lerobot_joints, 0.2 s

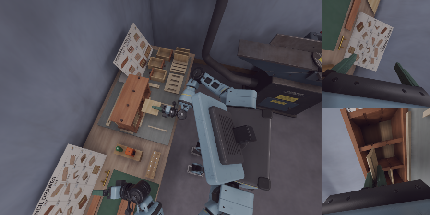R joints 87 43 -102 124 -30 -86 12, 539 -168 152, 100 -1 -1, -1 0 -100, 7. L joints 109 63 -72 114 39 -81 -23, 598 382 342, 84 28 -46, 44 15 89, 110. Torso joints 463. Base. Camera 338 213 1182, 13 -36 -92, -96 -28 -3
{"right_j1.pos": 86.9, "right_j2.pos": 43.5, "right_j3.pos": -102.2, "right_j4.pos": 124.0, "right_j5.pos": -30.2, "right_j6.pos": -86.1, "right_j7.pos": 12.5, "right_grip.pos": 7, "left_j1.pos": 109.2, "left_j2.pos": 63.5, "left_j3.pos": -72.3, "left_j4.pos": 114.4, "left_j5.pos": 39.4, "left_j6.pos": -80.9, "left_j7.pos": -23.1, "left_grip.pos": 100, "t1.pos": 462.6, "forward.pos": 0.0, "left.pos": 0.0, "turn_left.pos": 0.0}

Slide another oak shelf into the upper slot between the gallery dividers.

{"right_j1.pos": 87.0, "right_j2.pos": 43.4, "right_j3.pos": -102.1, "right_j4.pos": 123.7, "right_j5.pos": -30.1, "right_j6.pos": -85.9, "right_j7.pos": 12.5, "right_grip.pos": 0, "left_j1.pos": 109.2, "left_j2.pos": 63.5, "left_j3.pos": -72.3, "left_j4.pos": 114.4, "left_j5.pos": 39.4, "left_j6.pos": -80.9, "left_j7.pos": -23.1, "left_grip.pos": 100, "t1.pos": 462.6, "forward.pos": 0.0, "left.pos": -0.1, "turn_left.pos": 0.0}
